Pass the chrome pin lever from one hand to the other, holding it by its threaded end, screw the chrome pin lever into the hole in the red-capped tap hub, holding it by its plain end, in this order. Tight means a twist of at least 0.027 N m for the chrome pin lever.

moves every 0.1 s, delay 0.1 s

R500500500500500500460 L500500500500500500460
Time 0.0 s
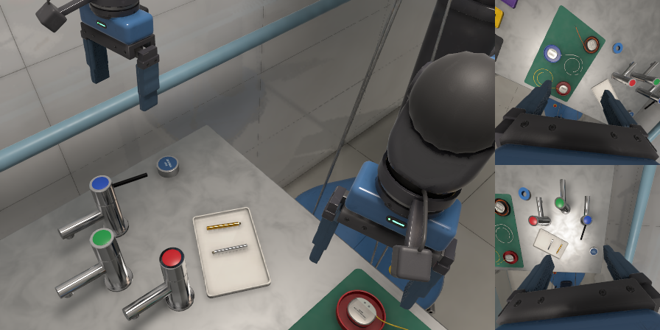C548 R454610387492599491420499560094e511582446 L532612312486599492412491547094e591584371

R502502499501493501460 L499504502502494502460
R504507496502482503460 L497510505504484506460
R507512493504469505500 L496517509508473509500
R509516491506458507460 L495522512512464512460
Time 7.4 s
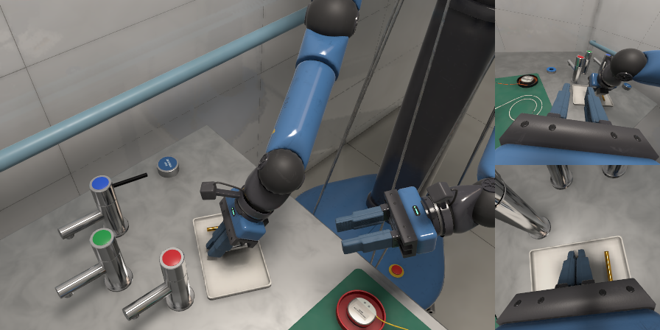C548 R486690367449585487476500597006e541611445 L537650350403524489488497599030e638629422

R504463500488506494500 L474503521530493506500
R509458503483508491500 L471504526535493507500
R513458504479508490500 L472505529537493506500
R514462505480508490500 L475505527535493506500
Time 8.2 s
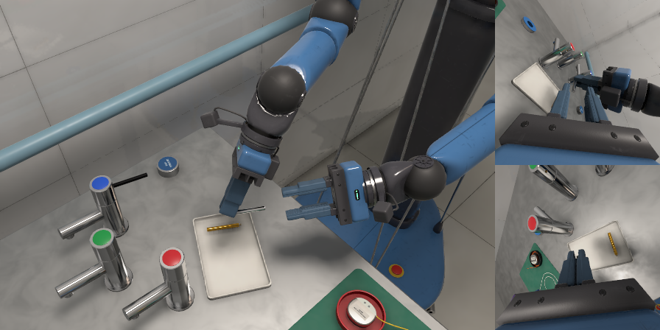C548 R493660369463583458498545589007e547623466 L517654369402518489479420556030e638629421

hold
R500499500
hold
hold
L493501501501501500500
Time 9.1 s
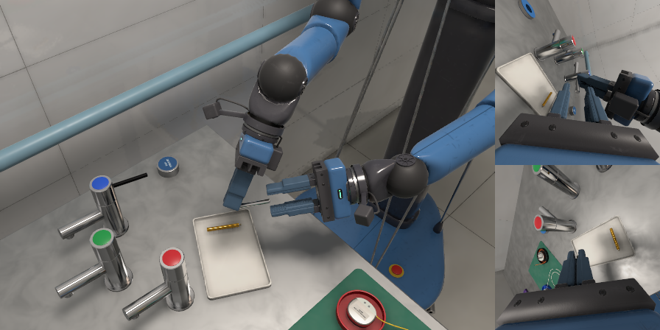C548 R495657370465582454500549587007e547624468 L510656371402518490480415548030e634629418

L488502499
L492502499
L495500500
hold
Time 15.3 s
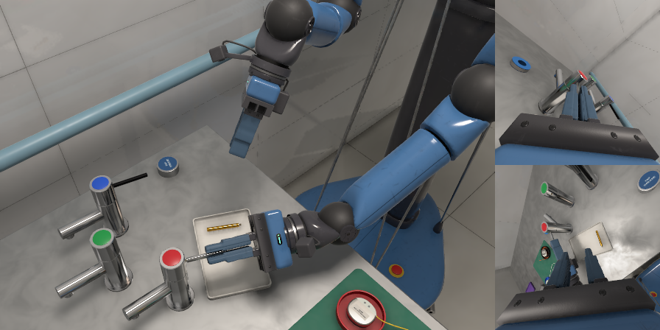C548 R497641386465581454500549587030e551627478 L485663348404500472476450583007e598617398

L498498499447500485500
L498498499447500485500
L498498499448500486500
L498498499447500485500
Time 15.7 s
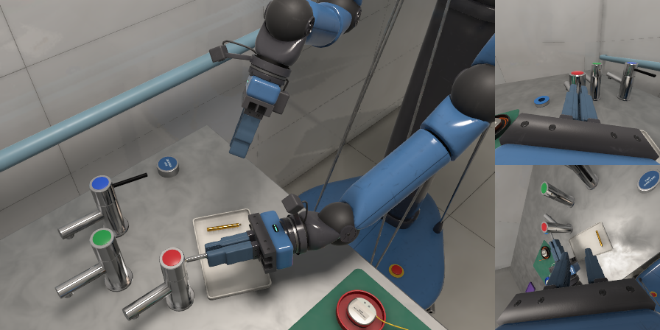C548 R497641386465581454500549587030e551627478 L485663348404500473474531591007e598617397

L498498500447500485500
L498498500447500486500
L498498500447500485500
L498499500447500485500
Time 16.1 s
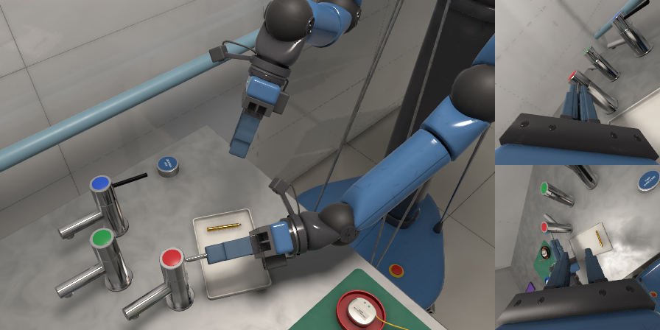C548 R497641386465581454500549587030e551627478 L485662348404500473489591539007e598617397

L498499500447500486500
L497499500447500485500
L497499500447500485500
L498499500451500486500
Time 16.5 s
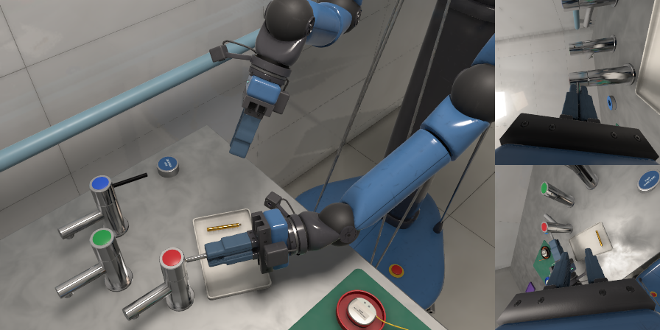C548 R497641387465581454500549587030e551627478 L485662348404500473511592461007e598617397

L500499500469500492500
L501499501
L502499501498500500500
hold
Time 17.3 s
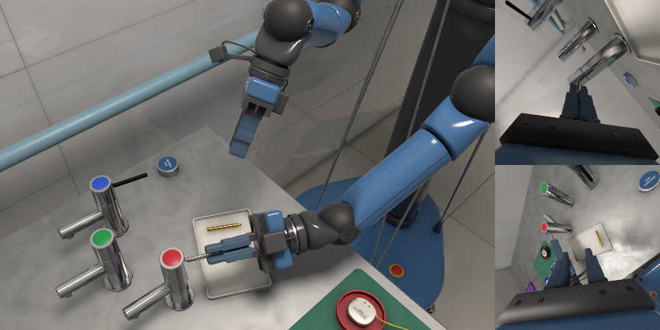C548 R497641386465581454500549587030e551627478 L485662348404500473522562424007e599617398

hold
hold
L501500500503500501500
L500500500522500507500
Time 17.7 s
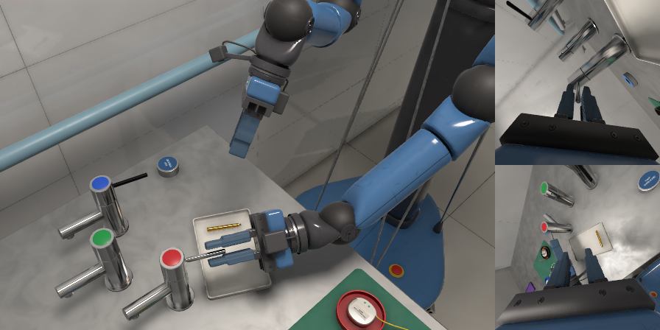C548 R497641386465581454500549587030e551627478 L485662348404500473521562425017e599618398

L500500500542500512500
L500500500551500514500
L500500500552500515500
L500499500552500515500
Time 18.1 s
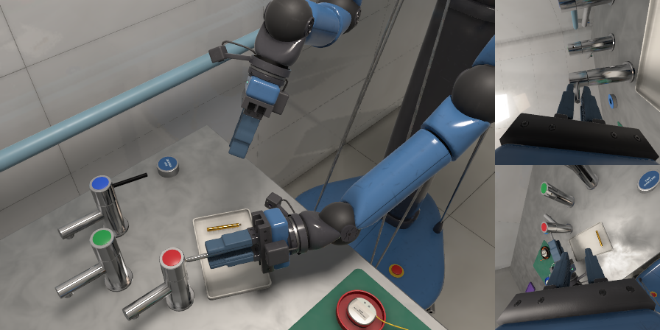C548 R497641386465581454500549587030e551627478 L485662348404500472507597477017e599618398

L500499500552501515500
L500500500552501515500
L500499500552500515500
L500500500553500514500
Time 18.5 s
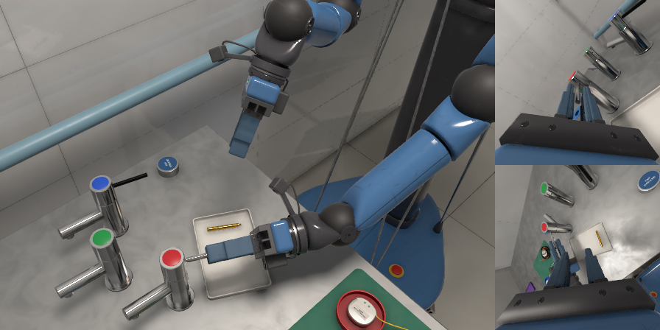C548 R497641386465581454500549587030e551627478 L485662348404500473485583554017e599617397

L500500500552500514500
L500499500552500515500
L500499501552500515500
L500500500552500515500
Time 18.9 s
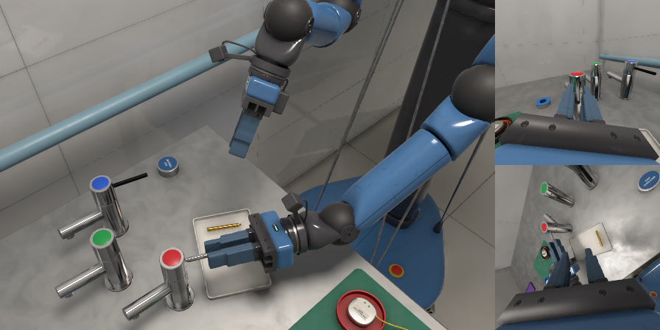C548 R497641386465581454500549587030e551627478 L485662348404500473473514595017e599617398

L500500500553500515500
L500499500553500515500
L500500500552500515500
L500500500552500515500
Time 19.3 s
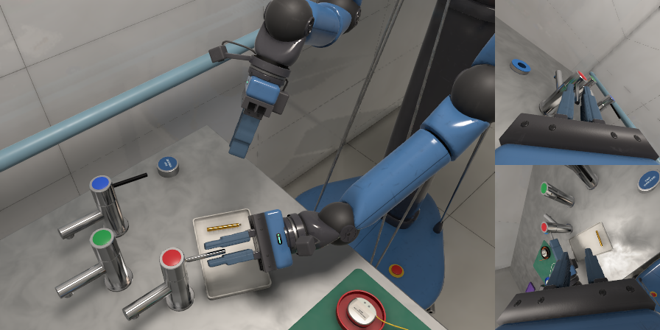C548 R497641386465581454500549587030e551627478 L485662348404500473479435573017e599617398

L500499500552501515500
L500500500552501514500
L500500500552500514500
L500500500552500515500
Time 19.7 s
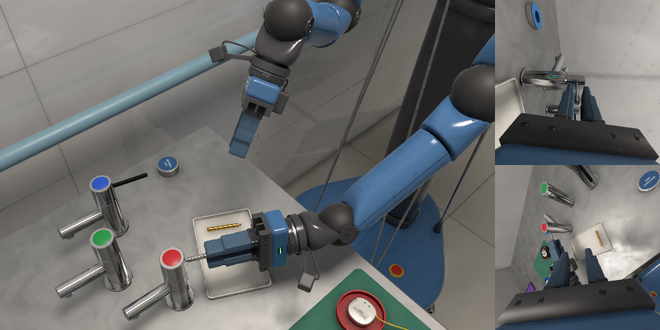C548 R497641386465581454500549587030e551627478 L485662348404500473499400503017e598617397

L500500500549500514500
L500499500530500508500
hold
L500500501501500500500
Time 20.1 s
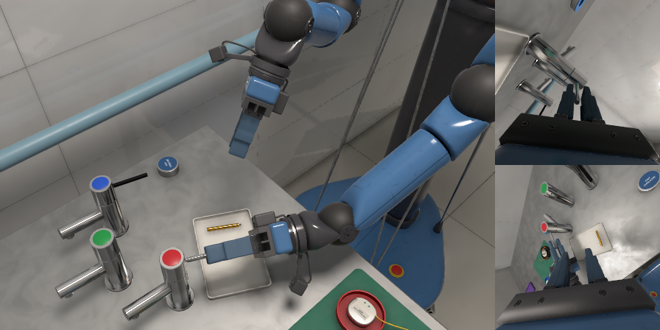C548 R497641386465581454500549587030e551627478 L485662348404500473515415449017e598617397

L500500500
L500500500500500500483
hold
hold
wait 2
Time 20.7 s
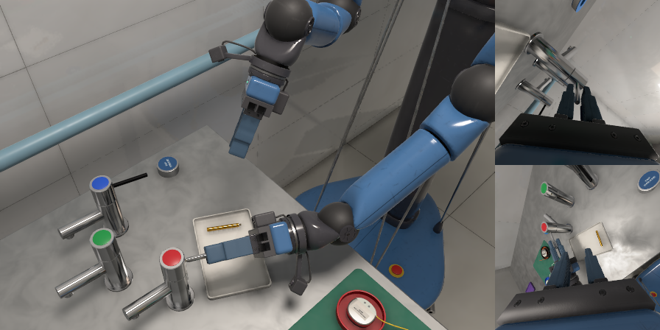C548 R497641386465581454500549587030e551627478 L485662348404500473514415449015e598617398

hold
L500499500496500499500
L500499500478500494500
L500499500458500489500
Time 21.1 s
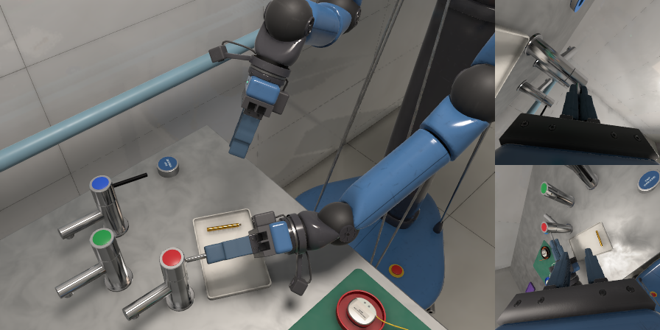C548 R497641386465581454500549587030e551627478 L485662348404500473513411456007e598617398

L500499500449500486500
L500499500448500485500
L500499500448500486500
L500499500448500486500
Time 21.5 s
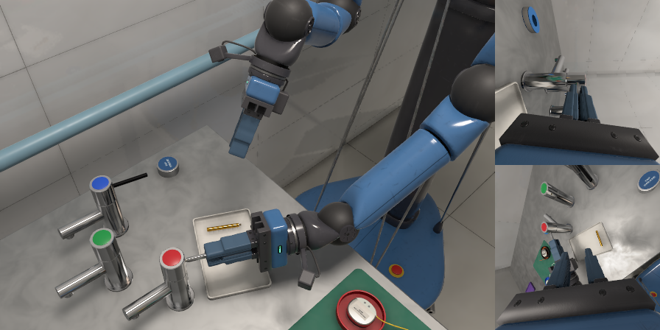C548 R497641386465581454500549587030e551627478 L485662348404500473491405530007e598617398

L500499500448500486500
L500499500447500486500
L500499500447500485500
L500499500448500486500
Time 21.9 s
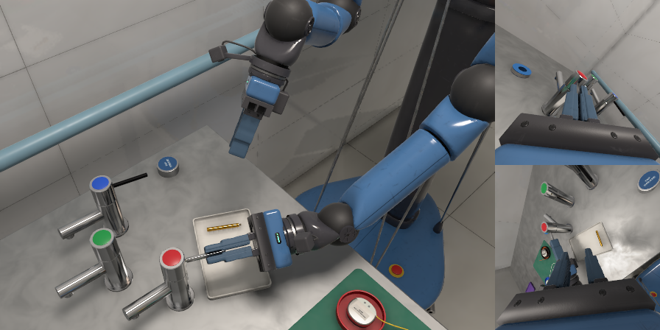C548 R497641386465581454500549587030e551627478 L485662348404500473475460588007e598617397

L500499500448500486500
L500499500447500485500
L500499500447500486500
L500499500448500486500
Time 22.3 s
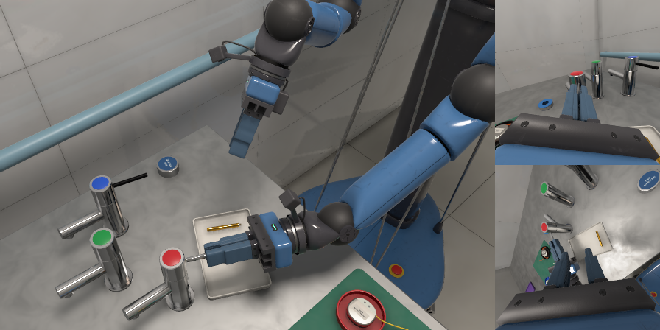C548 R497641386465581454500549587030e551627478 L485662348404500473475541588007e598617397

L500499500448500486500
L500499500448500486500
L500499500448500485500
L500499500447500485500
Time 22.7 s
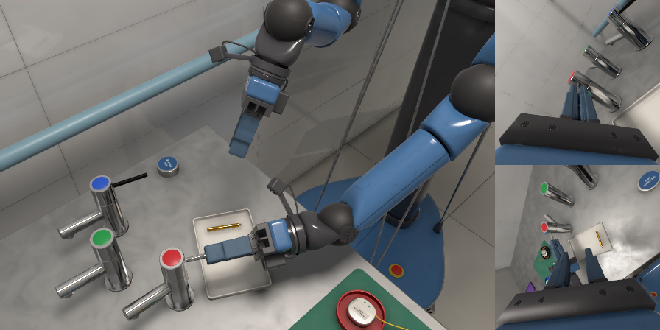C548 R497641386465581454500549587030e551627478 L485662348404500473491595530007e598617397

L500499500447500486500
L500499500448500486500
L500499500448500485500
L500499500451500486500
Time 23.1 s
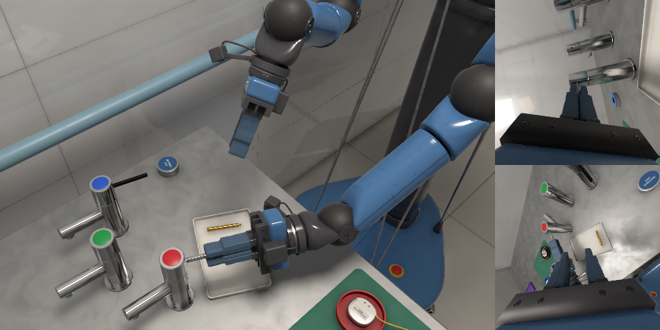C548 R497641386465581454500549587030e551627478 L485662348404500473514587452007e598617397

L500499500470500492500
L500499500490500498500
hold
hold
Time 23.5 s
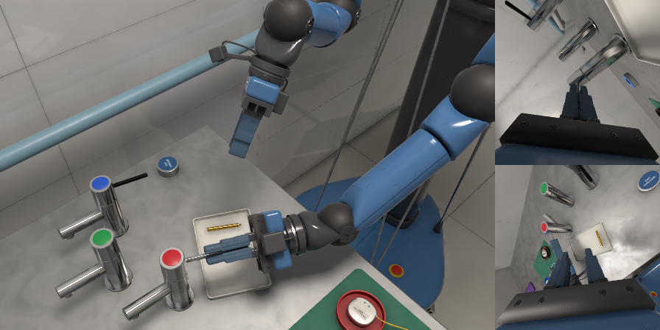C548 R497641386465581454500549587030e551627478 L485662348404500473521562424007e598617397

hold
hold
L500499500500500500510
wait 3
L500500500512500504500
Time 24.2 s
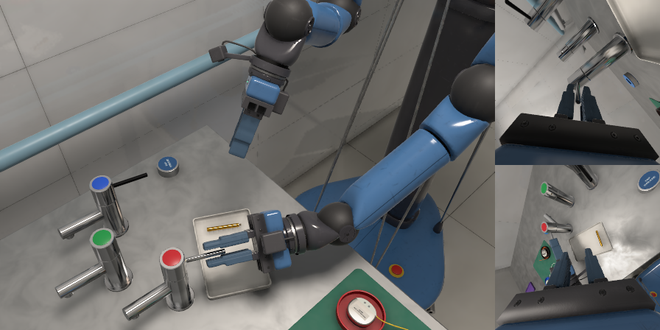C548 R497641386465581454500549587030e551627478 L485662348404500473521562424017e598617397

L500500500533500510500
L501500501547500513500
L501500501552500514500
L500500500552500515500
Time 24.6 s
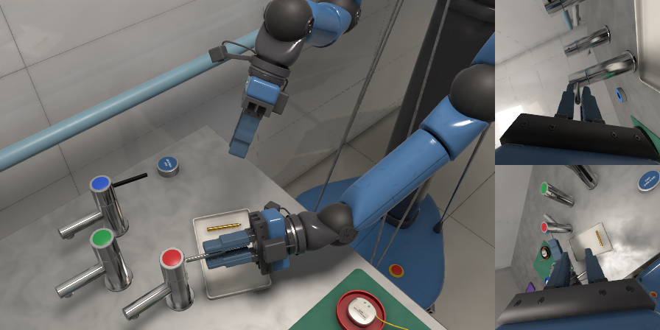C548 R497641386465581454500549587030e551627478 L485662348404500473512590458017e598617397

L500500500552500515500
L500499500552501515500
L500499500552501515500
L500499500552500515500
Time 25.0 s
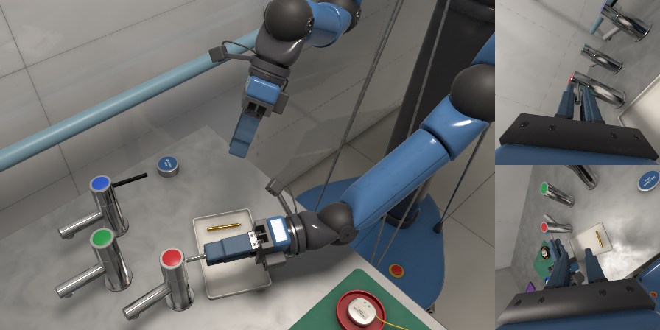C548 R497641386465581454500549587030e551627478 L485662348404500473490593536017e598617397

L501500500553500515500
L501500501553500515500
L501500500552500514500
L500499500552500514500
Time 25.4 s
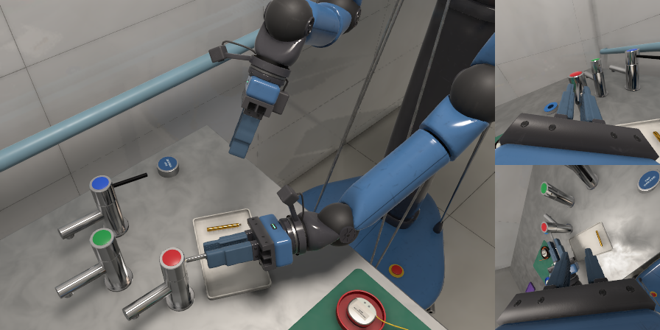C548 R497641386465581454500549587030e551627478 L485662348404500473474534590017e598617397

L500499500552500515500
L500500501552500515500
L500500500552500515500
L500500500552500515500
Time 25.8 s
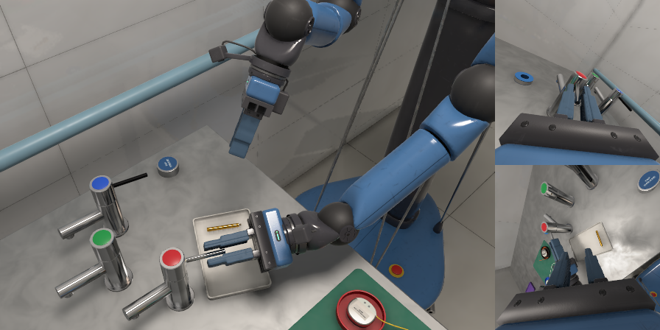C548 R497641386465581454500549587030e551627478 L485662348404500473476453585017e598617398

L500500500552501515500
L501499500552501515500
L501499500553500514500
L500500500553500514500
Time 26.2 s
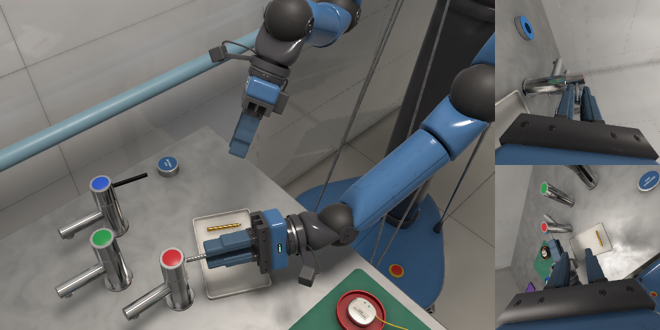C548 R497641386465581454500549587030e551627478 L485662348404499473494403524017e598617397

L500500501552500515500
L500500500540500512500
L500500500519500505500
hold
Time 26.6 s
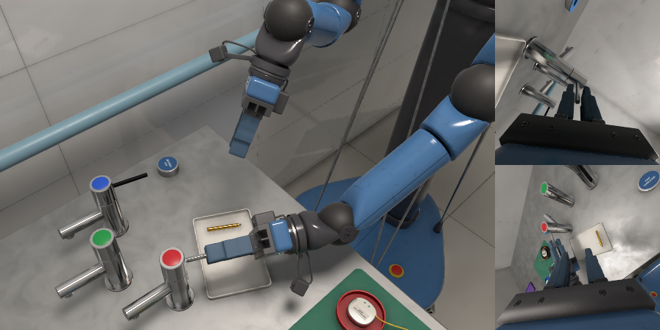C548 R497641386465581454500549587030e551627478 L485662348404500473514413453017e598617397

hold
L501500500499500500483
hold
L500499500500500500500
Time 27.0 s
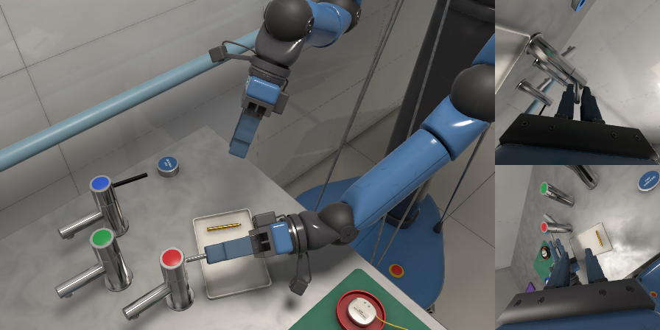C548 R497641386465581454500549587030e551627478 L485662348404500473515415449017e598617397

hold
hold
hold
L500499500496500499500
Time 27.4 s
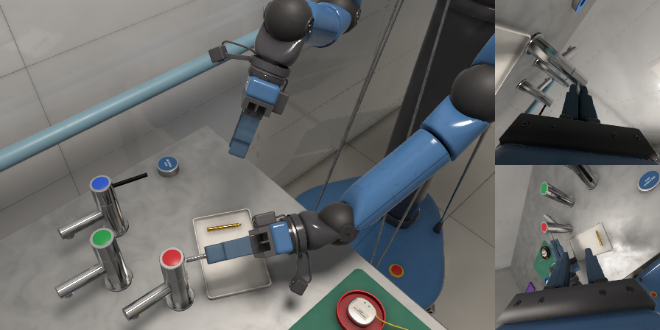C548 R497641386465581454500549587030e551627478 L485662348404500473514415449007e598617398

L500499500478500494500
L500499500458500489500
L500499500449500486500
L500499500448500485500
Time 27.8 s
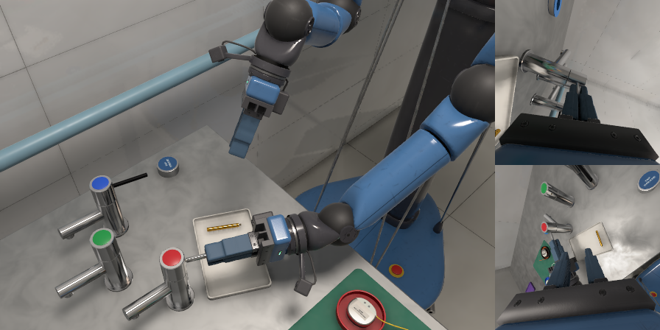C548 R497641386465581454500549587030e551627478 L485662348404500473503401490007e598617397

L500499500448500486500
L500499500448500486500
L500499500447500485500
L500499500447500486500
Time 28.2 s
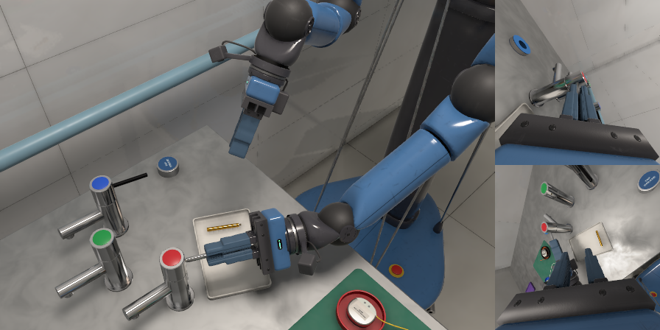C548 R497641386465581454500549587030e551627478 L485662348404500473482426564007e598617398

L500499500448500486500
L500499500448500486500
L500499500447500486500
L500499500447500486500
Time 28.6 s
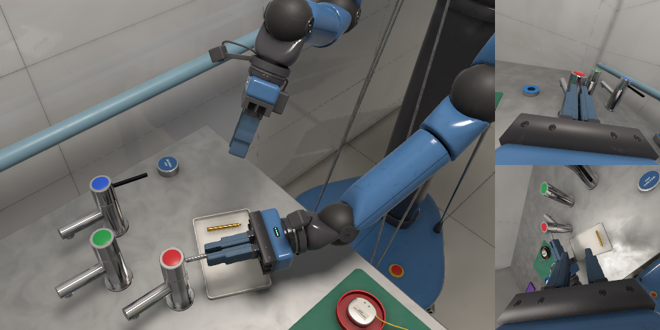C548 R497641386465581454500549587030e551627478 L485662348404500473473500596007e598617397

L500499500448500486500
L500499500448500486500
L500499500448500486500
L500499500448500485500
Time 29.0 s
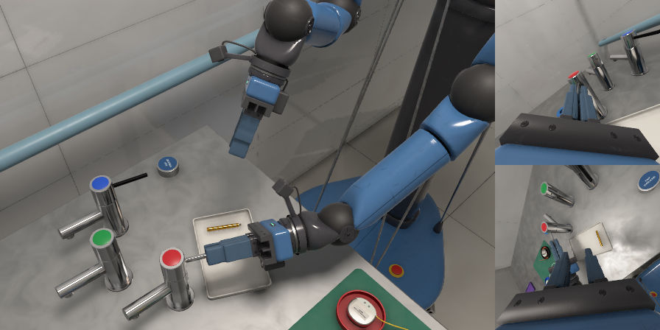C548 R497641386465581454500549587030e551627478 L485662348404500473482574564007e598617397

L500499500447500485500
L500499500447500486500
L500499500448500486500
L499499500448500486500
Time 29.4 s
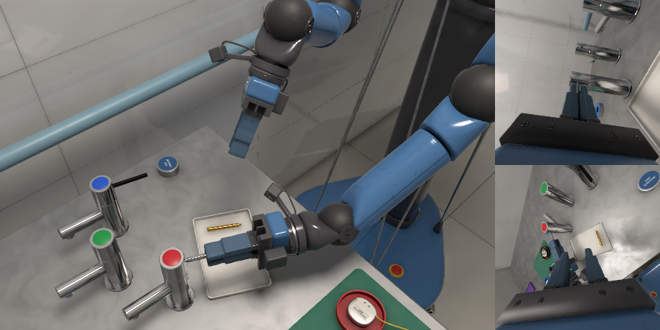C548 R497641386465581454500549587030e551627478 L485662348404500473503599490007e598617397

L499499500447500485500
L500499500451500486500
L500499500470500492500
hold
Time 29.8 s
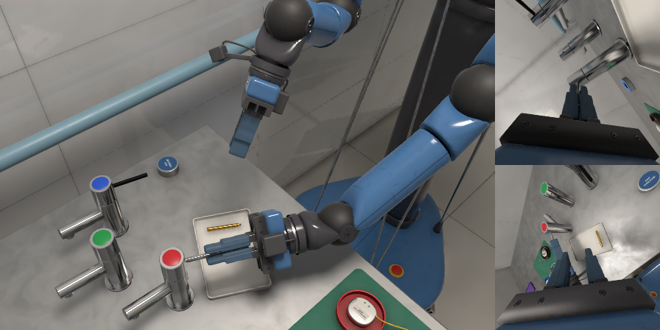C548 R497641386465581454500549587030e551627478 L485662348404500473521564426007e598617397

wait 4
L500498500
hold
hold
L499498500499500501510
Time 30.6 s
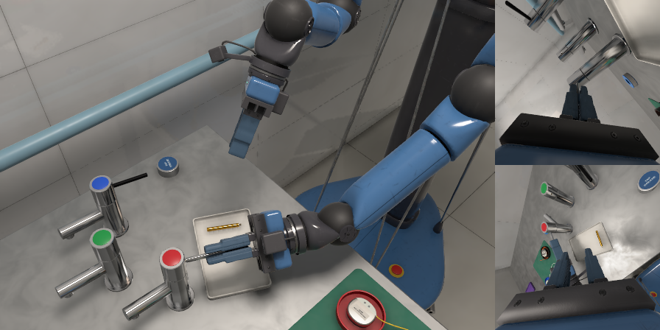C548 R497641386465581454500549587030e551627478 L485662348404500473522562424007e598617398

hold
L500498500500500500500
hold
hold
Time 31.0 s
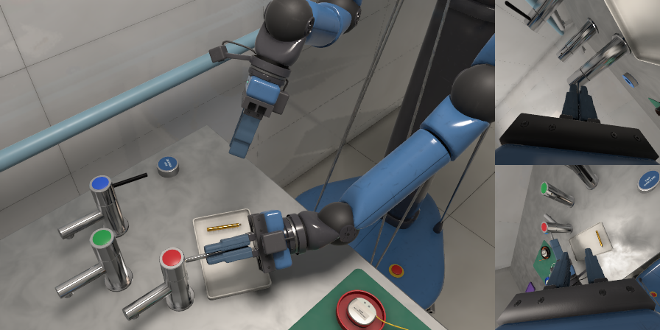C548 R497641386465581454500549587030e551627478 L485662348404500473522562424009e598617398

hold
L501501500504500501500
L500500500522500506500
L500500500542500512500
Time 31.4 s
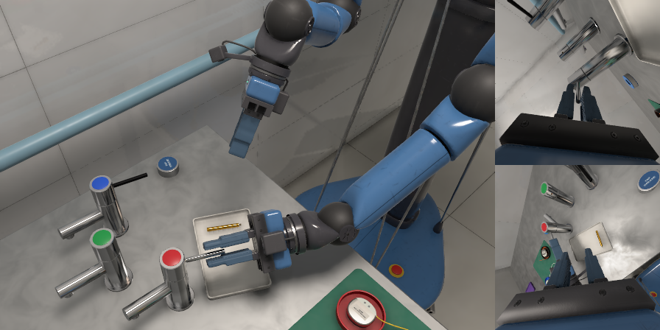C548 R497641386465581454500549587030e551627478 L485662348404500473520567429017e598617397

L500500501551500514500
L500500501552500515500
L501500500552500515500
L501500500552500515500
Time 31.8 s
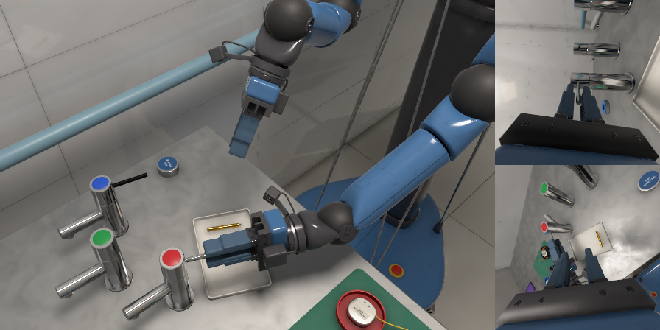C548 R497641386465581454500549587030e551627478 L485662348404500473501600497017e598617398

L501500500552500515500
L500500500552501515500
L500499500552501515500
L500499500552500515500
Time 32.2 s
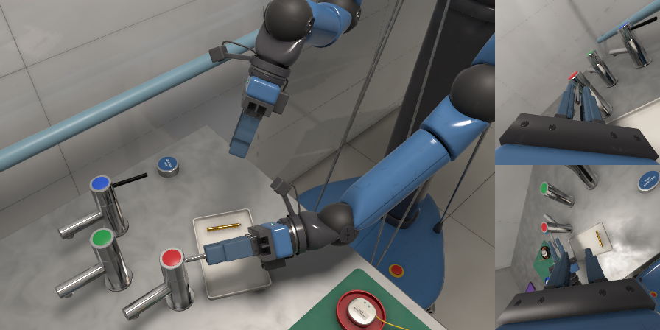C548 R497641386465581454500549587030e551627478 L485662348404500473480570569017e598617397

L500500501552500514500
L500499501553500515500
L501499500553500515500
L501500500552500515500
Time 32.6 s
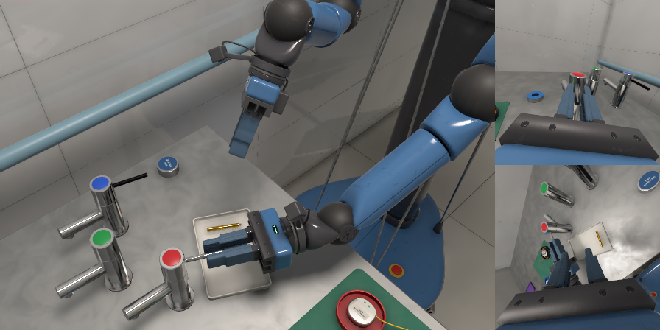C548 R497641386465581454500549587030e551627478 L485662348404500473473493596017e598617398

L500500500552500515500
L500500500552501515500
L500500500552501514500
L500499500552500514500
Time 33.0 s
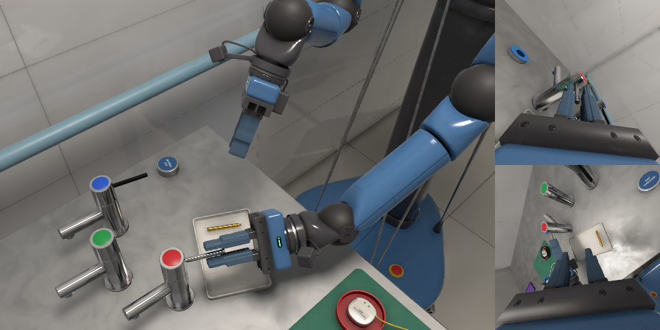C548 R497641386465581454500549587030e551627478 L485662348404500473484421559017e598617397

L500499500552500515500
L501500500552500515500
L501500500552500514500
L500500500549500513500
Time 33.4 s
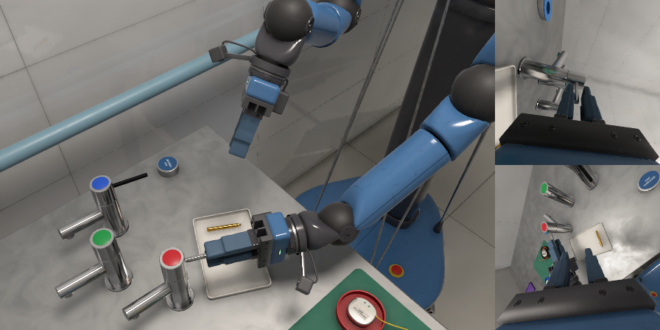C548 R497641386465581454500549587030e551627478 L485662348404500473505401484017e598617397

L500499500530500509500
L500499500510500503500
hold
hold
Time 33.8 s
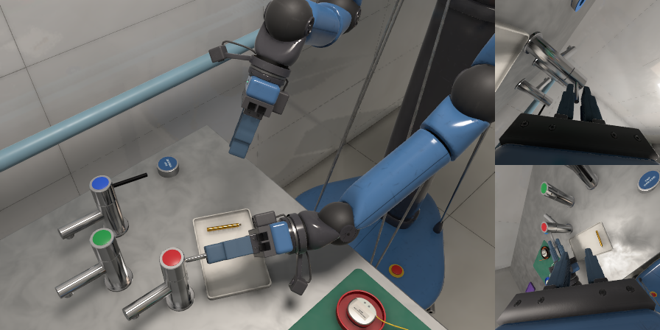C548 R497641386465581454500549587030e551627478 L485662348404500472515415449017e599617398

L500500501500500500483
hold
hold
hold
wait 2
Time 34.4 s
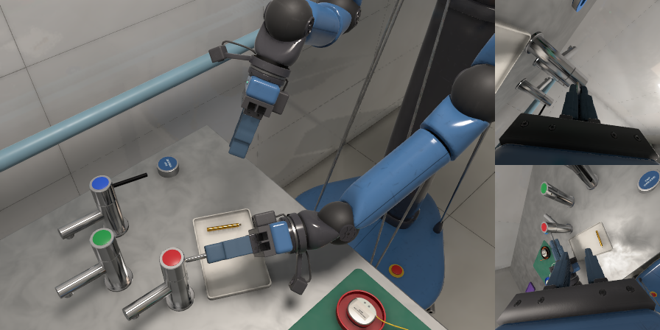C548 R497641386465581454500549587030e551627478 L485662348404500473514415449007e599617398

L500499499496500499500
L500499499477500494500
L500499499458500489500
L500498499449500486500
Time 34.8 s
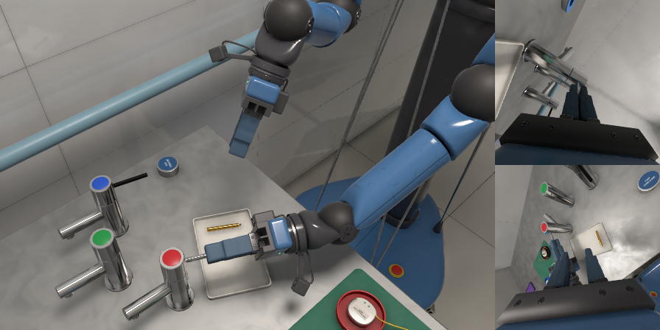C548 R497641387465581454500549587030e551627478 L485662348404500473508405471007e598617398

L500498499447500485500
L500498499447500486500
L500498499447500486500
L500498499448500486500
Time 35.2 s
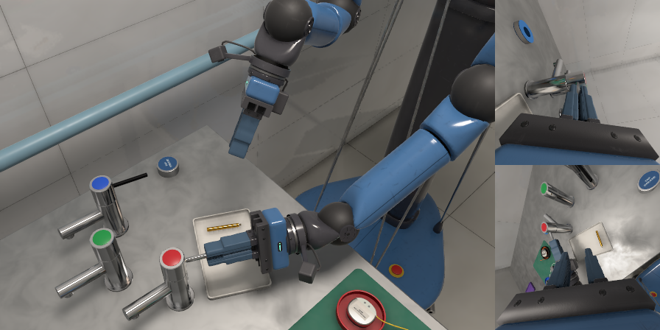C548 R497641386465581454500549587030e551627478 L485663348404500473486414548007e599617398

L500497499448500486500
L500497499447500486500
L500497500447500486500
L500497500448500486500
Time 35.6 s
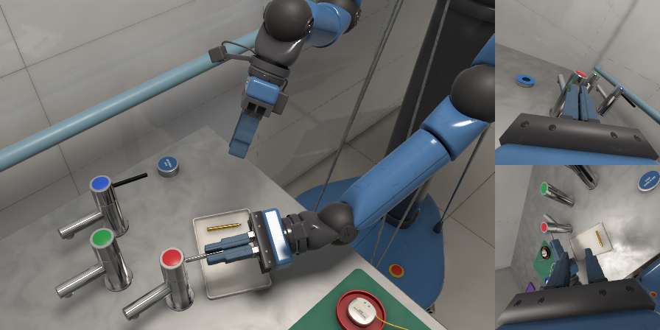C548 R497641386465581454500549587030e551627478 L485663348404500473473479594007e599617398

L500497500447500486500
L500497500447500486500
L500497500448500486500
L500497500448500486500
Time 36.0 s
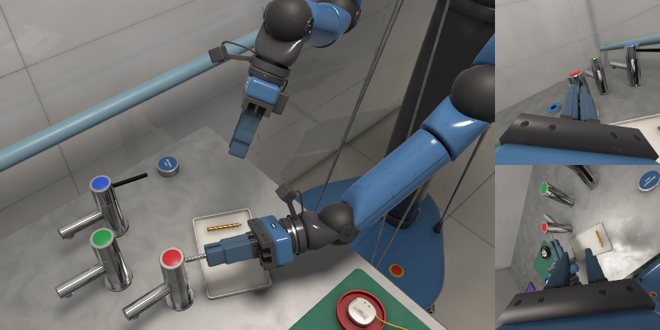C548 R497641386465582454500549587030e551627478 L485663348404500473478559578007e599617398

L500497500447500486500
L499497501447500486500
L499498501448500486500
L499498501448500486500
